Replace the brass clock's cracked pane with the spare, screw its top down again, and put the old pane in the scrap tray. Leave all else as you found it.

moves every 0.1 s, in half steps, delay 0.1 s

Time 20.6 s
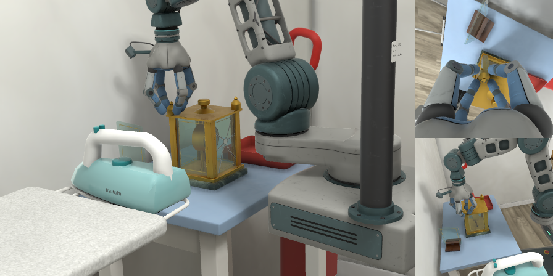C515 R474591664500600500586500551031t500475658i525500658m500525657r475500657e517508609

hold
R500500500500496500500t500505500i494500500m500496500r505500500
R500500500500492500500
R500500500500490500500t500505500i494500500m500496500r505500500
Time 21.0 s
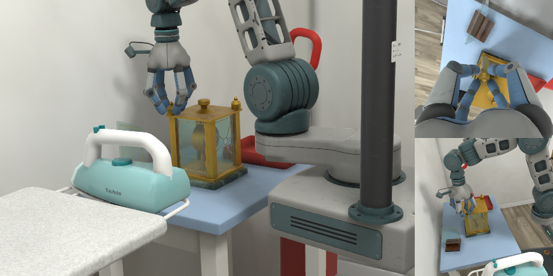C515 R474591664500600500585500552027t500477658i522500658m500523657r477500658e517508609

R500500500500490500500t500506500i499500499m500495500r505500500
R500500500500486500500m500501500r501500500
R500500500500480500500t500503498i493500497m500495498r505500498
R502500500500462500500t500507496i485500494m500487494r512500494
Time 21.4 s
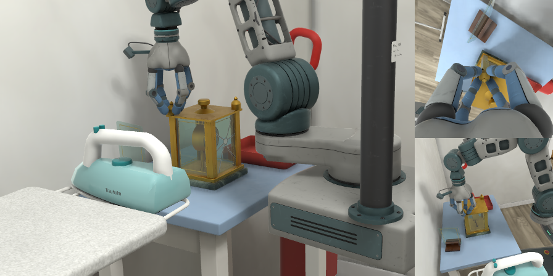C515 R474591664500600500580500560022t500481659i521500658m500522658r479500658e517508609

R502500502500442500500t500511493i480500490m500480490r518500490
R502500500500416500500i480500490r519500490
R502498500498396500500
R500498502498386500500r518500491
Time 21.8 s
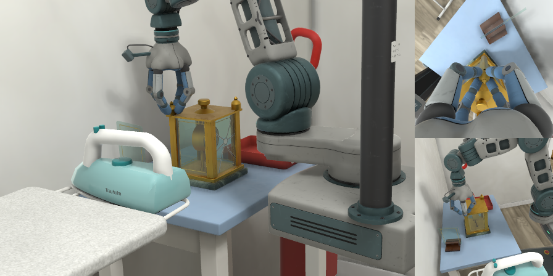C515 R474592664500600500542500591019t500482657i519500657m500520657r481500657e518507610

R500498502498384500500e505500505
R500498500500384500500
R500498500500384500500
R500498502498382500500
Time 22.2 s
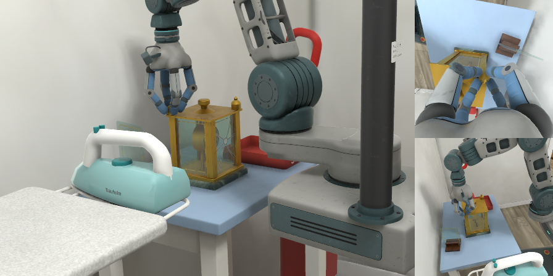C515 R474592664500600500460500592019t500482657i519500657m500520657r481500657e519507611

R500498502498382500500
R500498500500384500500
R498498500500384502500i482501491
R498498500498384500500
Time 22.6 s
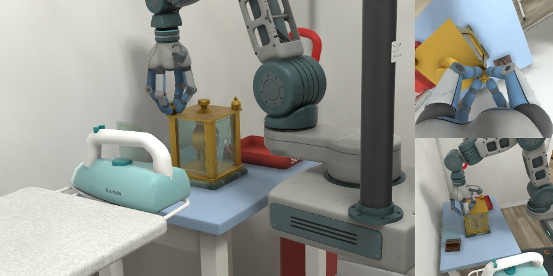C515 R474591664500600500405500530019t500482657i519500657m500520657r481500657e522507614

R498498498500384500500
R498498498500384500500
R498498498500382500500
R498498498498382500500
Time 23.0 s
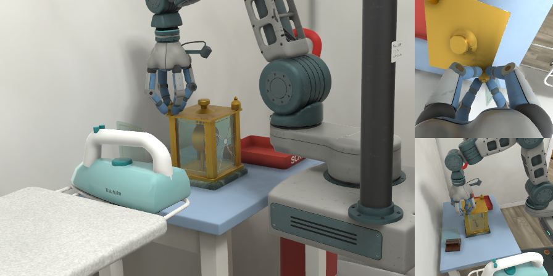C515 R474591664500600500415500448019t500482657i519500657m500520657r481500657e524506617

R498498498498384500500
R500498498500384500500
R499498496500384500500
R499498496500384500500
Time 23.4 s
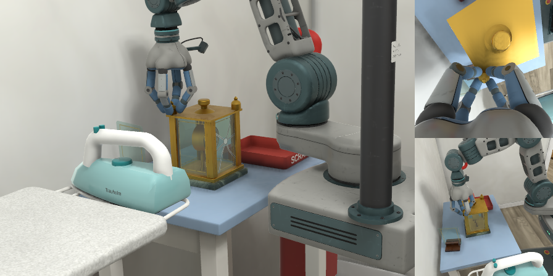C515 R474591665500600500483500401019t500482657i519500657m500520657r481500657e527507619

R499498496498388500500
R499498496498406500500
R499498496498432500500
R501498496500464500500
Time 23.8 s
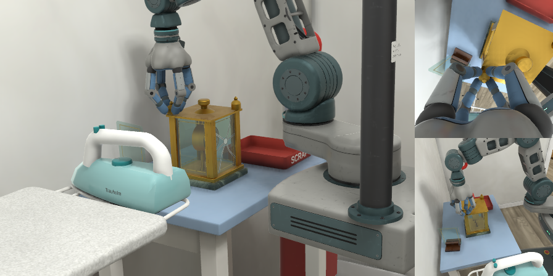C515 R474591665500600500554500416019t500482657i519500657m500520657r481500657e529507622

R502498498
R502498498500498500500
hold
Rt500507497i486501494m500486493r514501493
